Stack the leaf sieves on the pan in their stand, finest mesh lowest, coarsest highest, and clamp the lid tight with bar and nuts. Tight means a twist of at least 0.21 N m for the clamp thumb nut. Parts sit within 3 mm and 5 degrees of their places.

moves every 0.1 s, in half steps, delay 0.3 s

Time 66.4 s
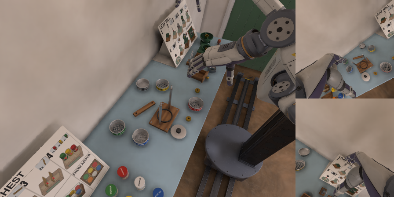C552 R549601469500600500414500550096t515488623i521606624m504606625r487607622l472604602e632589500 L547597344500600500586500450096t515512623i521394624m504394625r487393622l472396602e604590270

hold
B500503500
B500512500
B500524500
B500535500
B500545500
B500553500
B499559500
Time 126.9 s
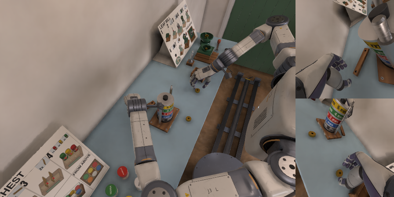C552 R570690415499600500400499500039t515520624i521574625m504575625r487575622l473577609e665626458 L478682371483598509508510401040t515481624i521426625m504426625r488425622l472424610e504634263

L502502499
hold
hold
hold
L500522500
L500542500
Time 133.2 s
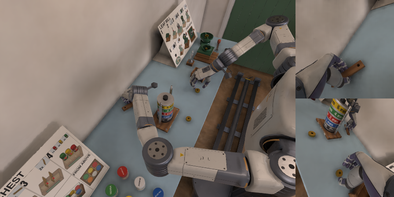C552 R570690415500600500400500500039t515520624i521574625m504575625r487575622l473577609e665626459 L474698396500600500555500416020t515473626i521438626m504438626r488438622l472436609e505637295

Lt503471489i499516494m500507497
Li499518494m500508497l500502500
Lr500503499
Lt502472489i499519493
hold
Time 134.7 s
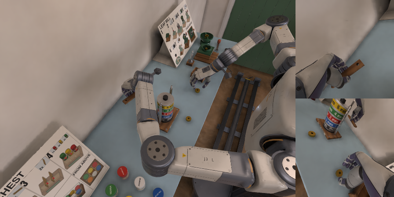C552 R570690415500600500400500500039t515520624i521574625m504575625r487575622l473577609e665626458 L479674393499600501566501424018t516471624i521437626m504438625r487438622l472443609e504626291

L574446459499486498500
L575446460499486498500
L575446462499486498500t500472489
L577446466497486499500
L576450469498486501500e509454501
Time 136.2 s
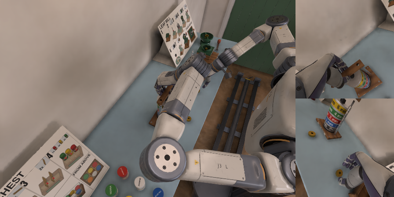C552 R570690415500600500400500500039t515520624i521574625m504575625r487575622l473577609e665626459 L518647372499600500583501444018t515471624i521437626m504437626r487438622l472443609e505605282

L498504501501496504500
L500508500
L500510500
L500512500
L500514500
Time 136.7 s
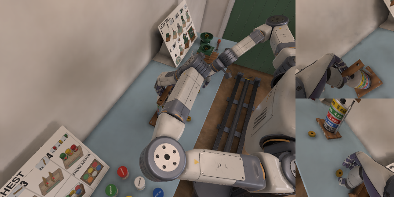C552 R570690415500600500400500500039t515520624i521574625m504575625r487575622l473577609e665626459 L518647373498600501584502446018t515471624i521437626m504437626r487438622l472443609e505605282

L500516500
L500516500
L500518500
L500516500
L500510500
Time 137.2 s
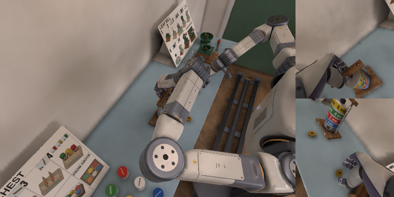C552 R570690415500600500400500500039t515520624i521574625m504575625r487575622l473577609e665626459 L518651373498600501584502446018t515471624i521437626m504437626r487438622l472443609e505607282

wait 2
Lt499486496i500510497m500504499r500502499
Lt501500500i500501500m500501500r500501500
Lt500502500i500498500m500498500r500498500l500498500
Lt500503500i500496500m500496500r500495500l500495500
Lt500509499i500489499m500489499r500491500l500487500
Lt500510500i500488499m500489500r500489500l500482500
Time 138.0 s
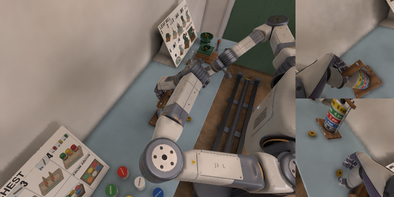C552 R570690415500600500400500500039t515520624i521574625m504575625r487575622l473577609e665626459 L518654373498600501584502446020t515472624i521437626m504437626r487438622l472443609e505608283

Lt500506500i500493499m500493500l499486500
Lt500501500m500498500l500493500
Lt500499500i500501500
hold
hold
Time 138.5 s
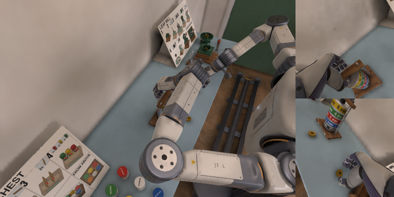C552 R570690415500600500400500500039t515520624i521574625m504575625r487575622l473577609e665626459 L518654373498600500584502446042t515482624i521425625m504425626r487426622l472425610e505609283

hold
R500518500
R500536500
R500538500
R500532500
R500520500
R500510500
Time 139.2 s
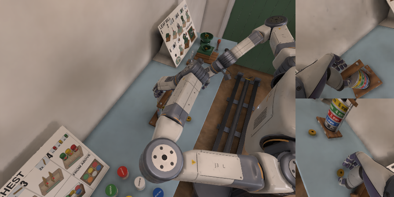C552 R570693415500600500400500500039t515520624i521574625m504575625r487575622l473577609e664627459 L518654373498600501584502446041t515481624i521426625m504425625r487425622l472423610e505609283

hold
hold
hold
Rt500511500i500489500m500489500r500488500l500488500
hold
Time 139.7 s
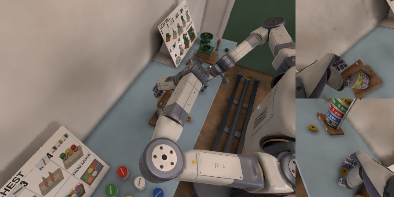C552 R570698415500600500400500500039t515520624i521574625m504575625r487575622l473577609e663629459 L518654373498600501584502446041t515481624i521426625m504425625r487425622l472423610e505609283

Rt500511500i500488500m500488500r500488500l500488500
Rt500501500i500500499m500501500r500497500l500497500
Rt501510497i500497498m500501499
Rt502519493i499493497m500498498
Rt502520493i499490497m500495498
Rt501515495i499488497m500492498r500499500l500499500
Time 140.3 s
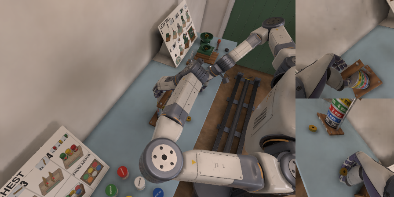C552 R570698415499600500400499500022t515527625i521565626m504565626r487562622l472564609e663629459 L518654373498600501584502446041t515481624i521426625m504425625r487425622l472423610e505609283

Rt500510497i500490498m500493498r500498500l500498500
hold
hold
R488468496500496500500t500512497m501494498 L491476482
R470436490500494500500 L478454459
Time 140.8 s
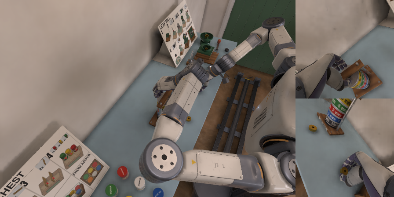C552 R570698415500600500400500500019t516531623i521565625m504567625r487562622l472564609e663629459 L518654373498600501584502446041t515481624i521426625m504425625r487425622l472423610e505609283

R452420482500490500500t500514496 L465460432e506488421
R440418478502486499500t501514496 L453480413499500498500e509504400
R431418477502484499500 L449494406e513518390
R426422475499484498500 L448502404e521524389
R424424476499484498500 L448504404e529526392
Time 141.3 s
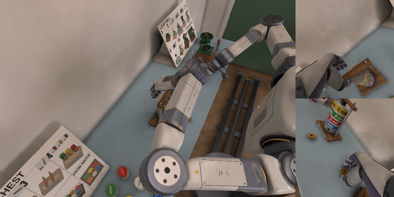C552 R566689414499600500400499497020t515530624i522564625m504566625r487561622l472563609e658626460 L514648367498600501584502446041t515481624i521426625m504425625r487425622l472423610e505607273

R425426473500484500500 L451502405e537524396
R428424470501482502500 L451502405e543522402
R431426465501482502500 L450502404499500498500
R433426459498482501500e427460477 L448502404
R440426450498482501500e429458472 L449504406
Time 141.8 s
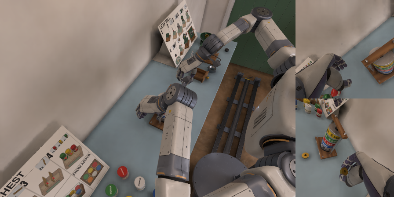C552 R545666406500600500402500481020t515530624i522564625m504566625r487561622l472563609e636615460 L499647339499600500584501446041t515481624i521426625m504425625r487425622l472423610e512612243

R454430436501482502500e432460468 L449504406
R467444427501484502500t502515495e436468467 L451502405
R481482439500488500500e452486476 L452502409
R490518459500492500500e469502486 L455502417
R495524481498496501500e485508495 L466502440
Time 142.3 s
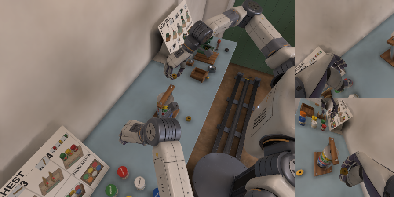C552 R528646393500600500407500464020t515530624i522564625m504566625r487561622l472563609e616604453 L485648313500600500584500446041t515481624i521426625m504425625r487425622l472423610e526619221

R498512494498498501500 L479500463
L491500482
L496500491
hold
hold
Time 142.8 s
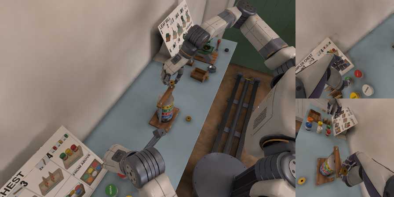C552 R525646383500600500409500458019t516531624i522564625m504566625r487561622l472563609e608603450 L475648294500600500584501446041t515481624i521426625m504425625r487425622l472423610e536623211

Rt501514496i499491497m500493497
hold
R502500499 L501500502499500498500
R504502499501500504500
R504504499501500508500
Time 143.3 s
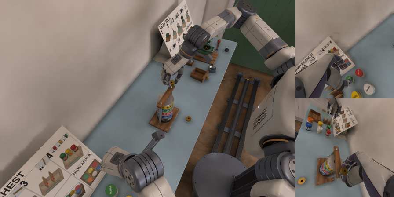C552 R525646383500600499410499457019t516531624i522564625m504566625r487561622l472563609e608603450 L475648292499600500584501446041t515481624i521426625m504425625r487425622l472423610e536623211

R504508499
R502510499
R500512500
R500512500 L499500498
hold
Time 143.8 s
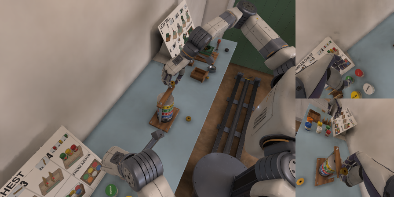C552 R525647383496600500410496457019t516530624i521564625m503566625r487561622l472563609e610604450 L475648293500600500584500446041t515481624i521426625m504425625r487425622l472423610e536623211

Rt501516495i499491497m501492497
Rt501519494i499489497
R500502500t501518494
R500502500501504502500t501522492i499487496m501491497
R500502500501522502500t502525490i499485495m501490496
R497502499500546500500t502527490i499484495m501488496r500498500l500498500
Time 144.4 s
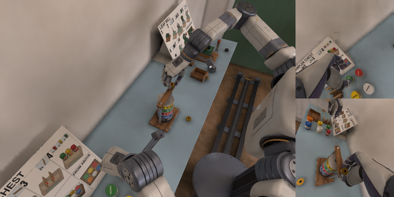C552 R525649383496600500410496457019t516531624i521564625m504566625r487561622l472563609e610605451 L475648292500600500584500446041t515481624i521426625m504425625r487425622l472423610e536623211

R497502499499570498500i499484494e474470476
R496502500500588500500
R496502500502600499500
R494502500502608499500
R494504502500612500500
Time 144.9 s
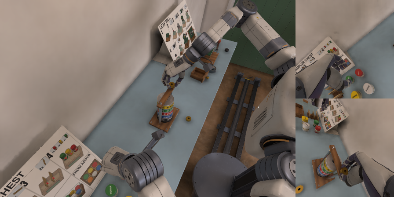C552 R525649383496600501401496488018t515532624i521563625m504567625r487559622l472561609e607601448 L475648292500600500584500446041t515481624i521426625m504425625r487425622l472423610e536623211

R494502502500612500500
R495504504501610497500e434466406
R497504503501610497500t502524490i499486495e450450397
R499502503502596499500t501511496i499494498m500495498e468450405
R500502504502572499500t500499500i500501500m500501500e480468431
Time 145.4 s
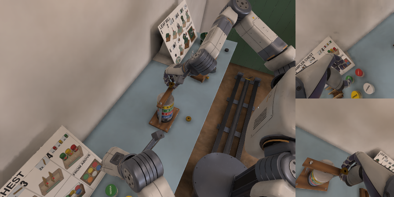C552 R524649382498600503428496569018t515532624i522563625m504566625r487559622l472561609e589591430 L475648292500600500584500446041t515481624i521426625m504425625r487425622l472423610e536623211

R501502502500524500500t500498500i500503500m500503500r500503500l500503500
R503502501498474501500t500496500i500504500m500505500r500505500l500505500
R504500500496430501500t500494500i500505500m500505500r500510500l500509500
R504498499496400501500t500494500m500501500r500509500l500509500 L501498502
R504498499497384499500i499502500m500498500e567500585
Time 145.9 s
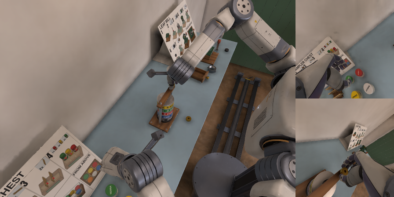C552 R523649383502600504500496600022t515529624i522565625m504568625r487559622l472561609e581581410 L475648292500600500584500446041t515481624i521426625m504425625r487425622l472423610e536623211

R504498499497382499500t500499500
R504498499498384501500
R504498500498388501500
R503498503497396499500e562550572
R503498501497406499500
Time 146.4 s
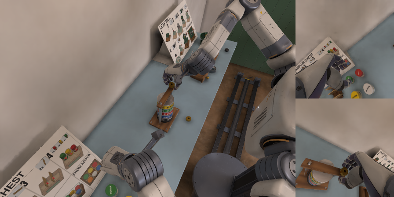C552 R524649383500600502423498564032t515523624i521570625m504570625r487570622l473572609e595582429 L475648293500600500584500446041t515481624i521426625m504425625r487425622l472423610e536623211

R501498502498412501500t500501500i500499500m500497500r500497500l500498500
R499498503497424499500t500504500i500496500m500495500r500495500l500495500
R497500503497436499500m500495500r500495500l500495500
R498500501497474499500t500504500i500496500m500500499l500496500
R500500500498524501500t499503500i500497500
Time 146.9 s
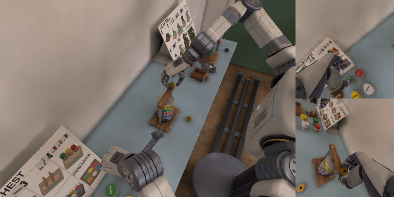C552 R525649383499600501403500475031t515524624i521570625m504569625r487570622l472572609e609595447 L475648293500600500584500446041t515481624i521426625m504425625r487425622l472423610e536623211

R501500497500558500500t500505499m500497499r500496500l500496500e501452480
R499498498500576500500t501515496i500492498m500493499
R497500499500586500500t503524491i500487495m500490497e474456465
R496500500500598500500t503522492e451470457
R496500501500610500500t503523492i499487496m501490497r500498500l500498500
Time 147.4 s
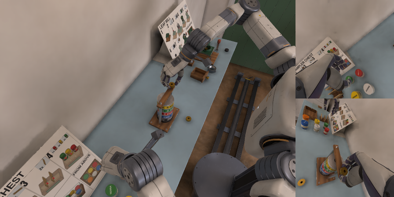C552 R525649383500600500405500470023t515528624i521566625m504567625r487564622l472566609e609596447 L475648293500600500584500446041t515481624i521426625m504425625r487425622l472423610e536623211

R494500502502618499500t502521492
R494498502502620499500t502520494i499488497m501491498
R497500503502620499500t501517495i499491498m500493498e433470404
R497500503500616500500t501512496i499494498m500494498e442476406
R499500503500596500500t500505498i500498499m500498499
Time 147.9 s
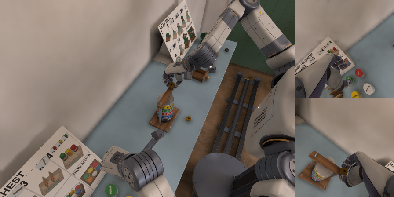C552 R524649383500600499420501560019t516530624i522564625m504565625r487560622l472562609e596585433 L475648293500600500584500446041t515481624i521426625m504425625r487425622l472423610e536623211

R499500503502568499500t500501500i500501500m500501500r500501500
R501500502499518498500t500498500i500502500m500503500r500503500l500503500
R502500499499466498500t501497500i500504500m500504500r500505500l500505500
R502500499500422500500i500504500
R502500499500396500500i500502500m500503500r500503500l500504500e555496569
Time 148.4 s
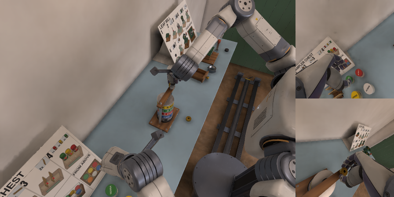C552 R524649384499600500500500600022t515528624i522564625m503565626r487560622l472561609e582582413 L474648292500600500584500446041t515481624i521426625m504425625r487425622l472423610e536623211

R504500499498382501500t500499500m500501500r500506500l500507500
R503500497498380501500
R504500499500382500500i500501500l500503500e571538588
R504500499500384500500
R502500499498394501500t499499500
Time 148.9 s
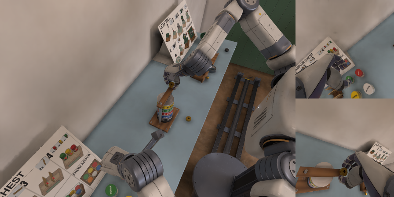C552 R524649383500600500435500576029t516525624i522569625m503570626r487566622l472569609e593582427 L475648292500600500584500446041t515481624i521426625m504425625r487425622l472423610e536623211

R503500501498406501500
R501500502498414501500t499504500i499496500m501494499r500495500l500495500
R501500502496424501500t500504500
R499500503496446501500i500496501l500496500e506532515
R500500500498496501500t500499500i500501500m500499500r500496500l500496500
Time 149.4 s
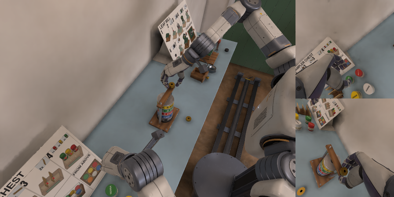C552 R525649383501600501401501486030t515524624i522570625m503570626r487570622l472572609e607594446 L475648293500600500584500446041t515481624i521426625m504425625r487425622l472423610e536623211

R499500498500540500500t501510497i500495498m500498499r500496500l500496500
R500498496500568500500t502521494i499489496m500495498
R499498498500582500500t503524492i499488496m500493497
R497500499500592500500t503520493e464456458
R496500500502602499500t503521492i500487496m500491497
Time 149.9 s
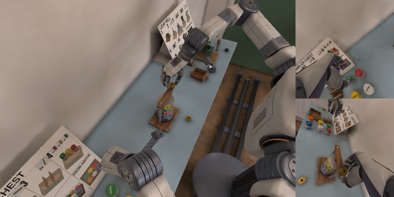C552 R525649383500600500407500462023t515528624i521566625m504566625r487563622l472565609e609598448 L475648293500600500584500446041t515481624i521426625m504425625r487425622l472423610e536623211

R494498500502612499500t502522492
R494498502500618500500i499486496m501490497r500499500l500499500
R495500504500618500500t501521493i499488497m501491497
R498500505502620499500t501518494i499490497m501492497r500499500l500499500e432480408
R500498504502608499500t500511497i500495499m500495499
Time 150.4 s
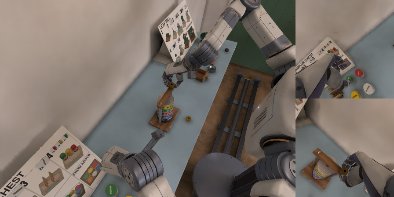C552 R524649383500600499413501549019t516531623i522565625m503566625r487561622l472563609e598586435 L475648293500600500584500446041t515481624i521426625m504425625r487425622l472423610e536623211

R500498504502588499500t500502500i500499500m500499500
R501500502502558499500t500499500i500502500m500502500r500503500l500503500
R501500502500528500500t501497500i500504500m500504500r500505500l500505500
Rt501498499
Rm500502500
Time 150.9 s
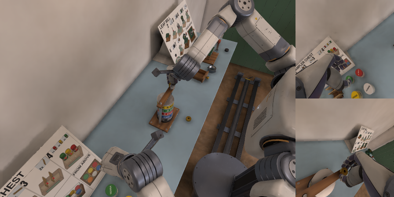C552 R524649383499600500495500600021t515529624i522564625m504566626r487560622l472562609e583582415 L474648292500600500584500446041t515481624i521426625m504425625r487425622l472423610e536623211

Ri500499500
R500500500500490500500
R499500498500466500500
R501500497500440500500
R504500499500410500500t499499501i500501500r500505500l500505500
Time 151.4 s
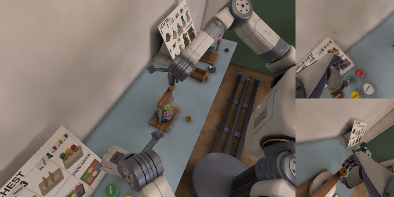C552 R524649384499600500508500600027t516526623i522568625m504569626r487565622l472567609e581583413 L475648293500600500584500446041t515481624i521426625m504425625r487425622l472423610e536623211

R504500499500390500500t499498501i500502500
R504500499500384500500e569514585
R504500499500382500500
R502498499498384501500i499501500
R503500501498388501500e566550577
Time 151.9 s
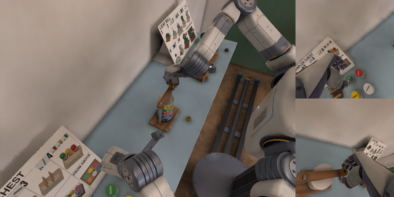C552 R524649383500600500446500584028t515525624i522568625m504569626r487569622l472571609e590583425 L475648292500600500584500446041t515481624i521426625m504425625r487425622l472423610e536623211

R503500501498400501500
R503500501498408501500
R500500500498418501500t500504500i500496500m500494500r500495500l500495500
R499502503498432501500
Rt500504500i500496500
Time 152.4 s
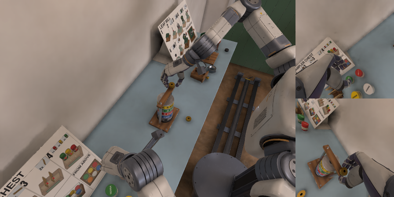C552 R525649383500600501400500495030t515524624i521569625m504569626r487570622l472572609e607593445 L475648293500600500584500446041t515481624i521426625m504425625r487425622l472423610e536623211

R500500500499514498500t500504499m500498499r500495500l500495500
R501500497499554498500t501516496i500492498m500496498
R499500498500578500500t502526491i500487496m501492497
R497500499500586500500t503522492i500489496
R496500500500596500500t502520493i499488496m501490496r500497500l500498500
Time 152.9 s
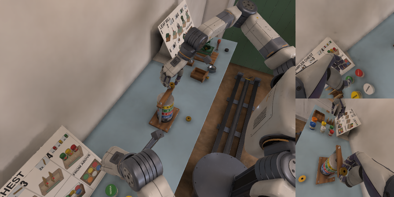C552 R525649383500600500410500455023t515528624i521566625m504565626r487564622l472566609e609601449 L474648293500600500584500446041t515481624i521426625m504425625r487425622l472423610e536623211

R496500500500606500500t502516495i499490497m500490497
R496500500502614499500t502514496i499491498m500491497l500498500
R496500501502618499500t502513496i499492498m500492497
R497500503502620499500t502511497i499493498m500494498
R497500503502620499500t501510498i500495499m500495499
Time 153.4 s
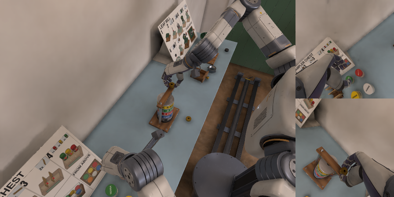C552 R525649383500600499407500537020t515530624i521565625m504566626r487559622l472562609e601588438 L475648293500600500584500446041t515481624i521426625m504425625r487425622l472423610e536623211

R499500503502602499500t500505499i500498500m500498500
R501500502501576497500t500501500i500501500m500501500l500501500e466496445
R501500502499528498500t500498500i500503500m500503500r500503500l500503500
R500500500500476500500t501497500i500505500m500505500r500505500l500505500
R502500499500430500500e533488536
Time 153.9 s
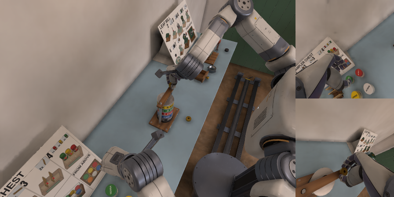C552 R524649383499600500486500599021t515529624i521564625m503565626r487559622l472561609e583584417 L475648292500600500584500446041t515481624i521426625m504425625r487425622l472423610e536623211

R502500499500400500500i500501500
R504500499500384500500t500499500r500508500l500507500
R503500497500382500500i500500499m501500499r500507500
R504500499500384500500i500501500e570534587
R504500499498384501500t500499500i500501500m500499499
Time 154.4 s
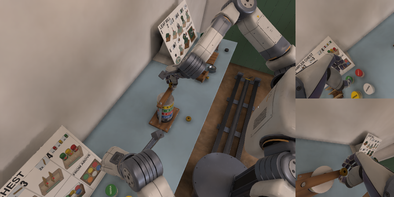C552 R524649383500600500467500594029t515525624i521569625m503570626r487563622l472566609e588581421 L475648293500600500584500446041t515481624i521426625m504425625r487425622l472423610e536623211

R504500499498392501500
R503500501498404501500
R501500502498410501500t500505500i500496500m500496500r500495500l500495500
R501500502498422501500
R499500503498440501500i500496500m500496500r500495500l500495500
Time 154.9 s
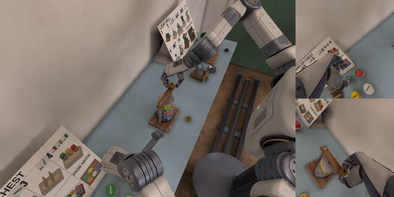C552 R525649383500600500400500506030t515524624i521570625m504570625r487570622l472572609e605591443 L475648293500600500584500446041t515481624i521426625m504425625r487425622l472423610e536623211

R498500501498484501500t500504499m500499500r500496500l500496500e501506502
R499500498500532500500t501516495i500493498m501497499
R501500497500564500500t502525491i499488496m501495498
R499500496500580500500t502522493i499489497
R495498498500590500500t503522492i499487496m500492497r500498500l500498500e466456462
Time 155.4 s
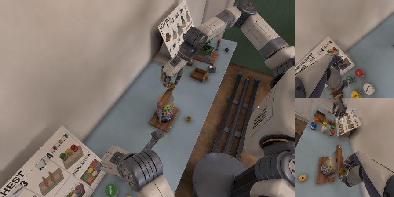C552 R525649383500600500412500452023t516528624i521566625m504566625r487564622l472566609e609601449 L475648293500600500584500446041t515481624i521426625m504425625r487425622l472423610e536623211

R496498500500602500500t504520493i499488496
R494500500500612500500t504518494i499489497m500493498
R494500500502616499500t503516495i499490497m500494498
R494498502502620499500t502515495i500491497m501495498e427464406
R495500504502620499500t502514496i500492498m501496499
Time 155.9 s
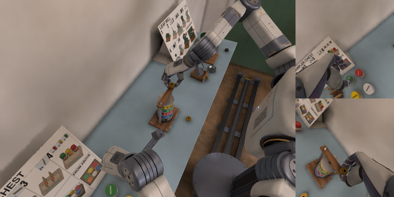C552 R525649383500600499403501525019t515531624i521565625m504566625r487561622l472563609e603589441 L475648293500600500584500446041t515481624i521426625m504425625r487425622l472423610e536623211

R497498503502614499500t501510497i500495499m500497499
R497498503502594499500t501504499i499499500m500499500
R499500503502560499500t500499500i499502500m499501500r500502500l500502500
R501500502502508499500t501497500i500504500m500503500r500504500l500504500
R501500502500458500500i500504500m500504500r500504500l500504500
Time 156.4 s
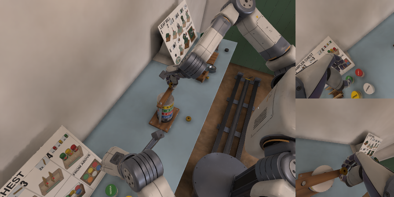C552 R524650383500600499467501594020t515530624i522565625m504566625r487561622l472563609e585583419 L475648292500600500584500446041t515481624i521426625m504425625r487425622l472423610e536623211

R502500499500418500500i500502500m500502500e542490548
R504500499499392498500i500499500
R504498499499384498500i500499500
R504500499500382500500
R504500499498384501500t500498500r500505500l500505500e572538586
